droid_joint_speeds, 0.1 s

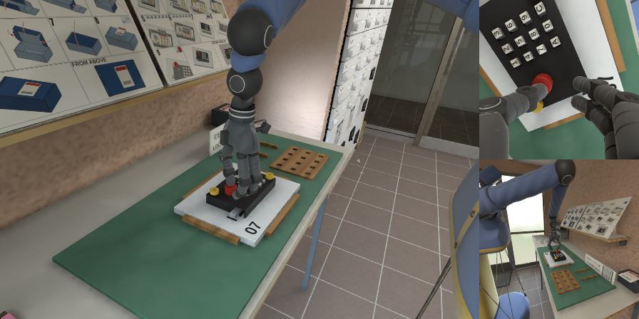R joints 112 27 -125 124 -60 2 32, 607 -103 100, 3 -2 -100, -87 49 -3, 35, tips 0 -29 177, 15 29 178, -15 29 178. Torso joints 715. Base. Camera 290 493 522, 41 -79 -46, -87 -49 6

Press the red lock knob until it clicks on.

[0.11, 0.05, 0.04, 0.02, -0.04, 0.11, -0.02, 0.72, 0.000, 0.000, 0.000, 0.000, 0.000, 0.000, 0.000, 0.000, 0.000, 0.002, 0.000, 0.000, 0.00]
